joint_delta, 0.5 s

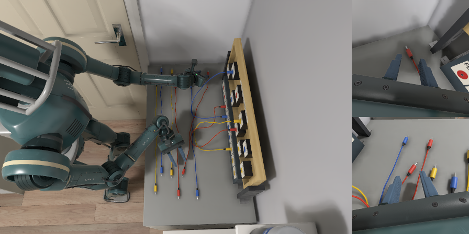R joints 28 -8 -48 71 -36 -109 -81, 488 -99 42, 37 -70 -61, -89 -46 -1, 41. L joints 32 14 -18 70 -26 -72 -112, 629 365 66, 52 60 -61, 77 -64 3, 38. Torso joints 426. Base. Camera 492 -411 1173, -1 43 -90, 100 -3 -3

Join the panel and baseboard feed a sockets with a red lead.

R500501501502501500499500 L532481484400463530547500
